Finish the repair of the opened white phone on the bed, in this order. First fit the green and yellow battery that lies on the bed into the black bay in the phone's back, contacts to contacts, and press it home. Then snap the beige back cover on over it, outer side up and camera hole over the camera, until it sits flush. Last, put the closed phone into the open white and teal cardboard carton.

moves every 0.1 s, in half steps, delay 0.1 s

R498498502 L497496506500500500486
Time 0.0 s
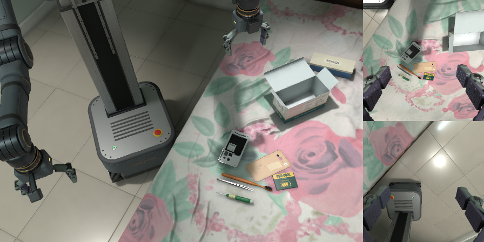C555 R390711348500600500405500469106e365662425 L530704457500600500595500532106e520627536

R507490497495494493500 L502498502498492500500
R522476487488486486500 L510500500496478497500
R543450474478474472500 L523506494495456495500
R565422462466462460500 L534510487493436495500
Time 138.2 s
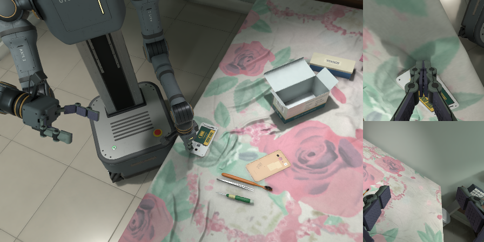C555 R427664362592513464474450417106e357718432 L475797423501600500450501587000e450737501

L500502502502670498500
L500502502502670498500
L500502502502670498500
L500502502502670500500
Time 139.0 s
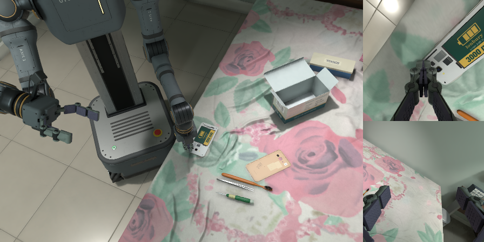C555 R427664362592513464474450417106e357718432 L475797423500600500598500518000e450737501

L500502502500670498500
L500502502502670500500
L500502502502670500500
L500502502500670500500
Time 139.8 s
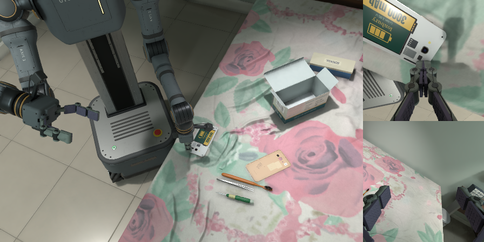C555 R427664362592513464474450417106e357718432 L475797423500600500496500400000e450737501

L500502502500660498500
L500502502500620500500
hold
hold
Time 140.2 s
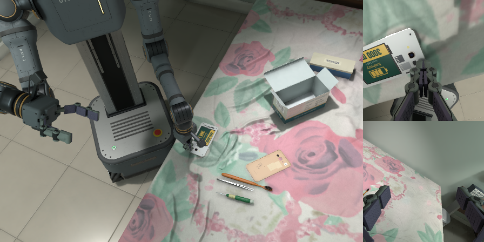C555 R427664362592513464474450417106e357718432 L475797423501600500423500436000e450737501

hold
L500502502500506500500
hold
hold
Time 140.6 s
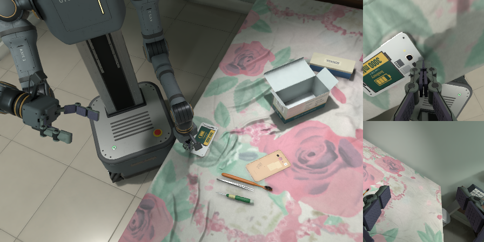C555 R427664362592513464474450417106e357718432 L475797423500600499415500447000e450737501

L500496502
L500492502500492500500
L500490502500452500500
L500490500500402500500
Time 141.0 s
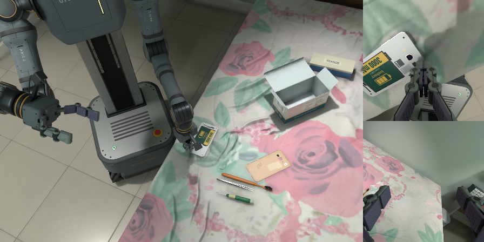C555 R427664362592513464474450417106e357718432 L475797423500600500416500445000e450738501

L500494500500364500500
L500496500500344500500
L500498502498336502500
L500498502498334500500
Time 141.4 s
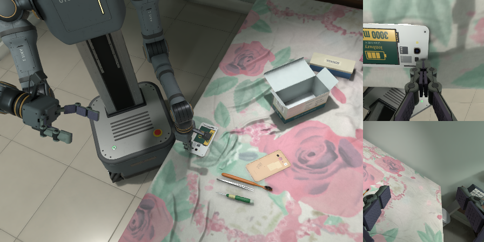C555 R427664362592513464474450417106e357718432 L475796423501600500460500408000e450737501

L500498502498334500500
L500498500500332500500
L500500500500332502500
L500498500498332502500
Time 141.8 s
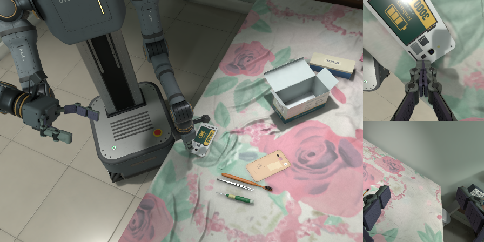C555 R427664362592513464474450417106e357718432 L475796423501600500556499417000e450737501

L500498502498332500500
L500498502498334500500
L498498502500334500500
L498498502500334502500
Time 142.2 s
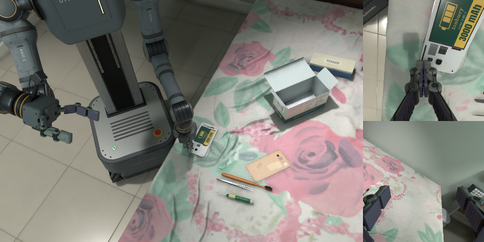C555 R427664362592513464474450417106e357718432 L475796423501600499600499492000e450737501

L500498502500332502500
L500498502498332502500
L500498500498332500500
L500498500498332500500
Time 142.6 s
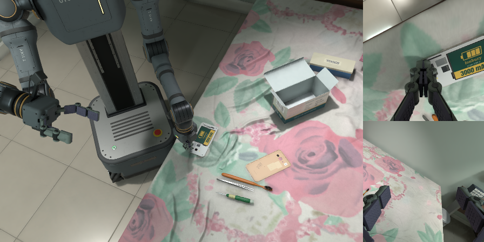C555 R427664362592513464474450417106e357718432 L475796423500600500569500573000e450737501

L500498500500332500500
L500498502498332502500
L500498502498332502500
L500498502498334500500
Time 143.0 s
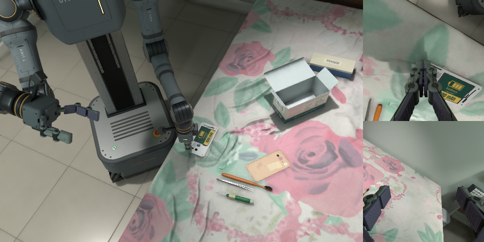C555 R427664362592513464474450417106e357718432 L475796423500600500486500599000e450737501

L500498502500334500500
L500500502500334500500
L500500500498332502500
L500500500498340500500
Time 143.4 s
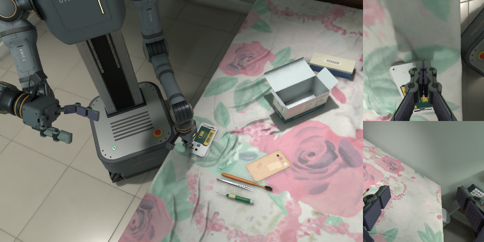C555 R427664362592513464474450417106e357718432 L475796423501600500414500551000e450737501

L500504502498382500500
L500508502500438500500
L500508502500520500500
L500504500500588500500
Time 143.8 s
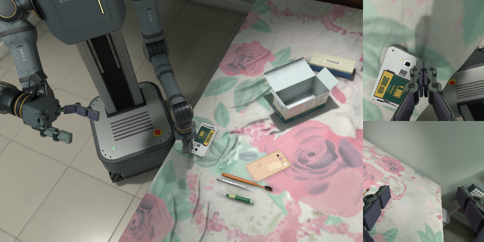C555 R427664362592513464474450417106e357718432 L475797423501600500400501495000e450737501

L500502500500636500500
L500502500500658500500
L500502502500666500500
L500502502500668500500
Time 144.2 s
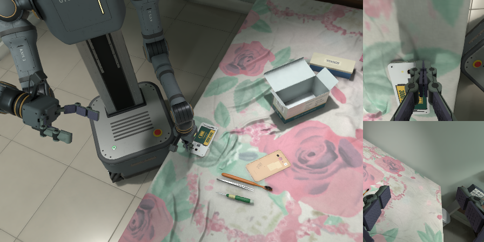C555 R427664362592513464474450417106e357718432 L475797423500600499418501557000e450737501

L500502502502668498500
L500502502502670498500
L500502502502670498500
L500502502502670500500
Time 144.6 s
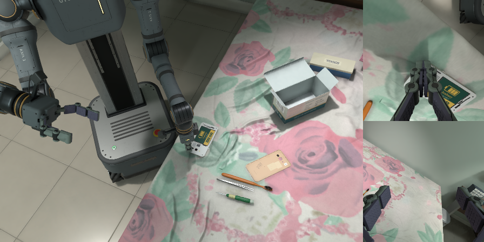C555 R427664362592513464474450417106e357718432 L475797423501600500493500600000e450737501

L500502502500670500500
L500502502500670500500
L500502502500670498500
L500502502500670498500
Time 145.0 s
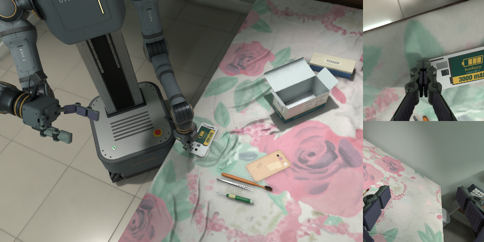C555 R427664362592513464474450417106e357718432 L475797423500600499574500568000e450737501

L500502502502670498500
L500502502502670498500
L500502502502670498500
L500502502500670500500
